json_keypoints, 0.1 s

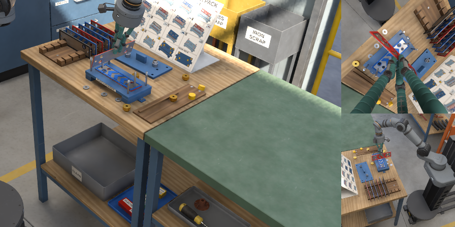R 494 -332 1012, -1 31 -95, -4 95 31, 9. Base. Camera -554 -1477 1812, 64 52 -57, 68 -73 10
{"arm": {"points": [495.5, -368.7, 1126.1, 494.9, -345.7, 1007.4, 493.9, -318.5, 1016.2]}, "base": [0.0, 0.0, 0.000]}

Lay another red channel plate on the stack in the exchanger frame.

{"arm": {"points": [496.1, -375.3, 1095.2, 495.3, -347.5, 978.0, 495.2, -328.5, 984.2]}}
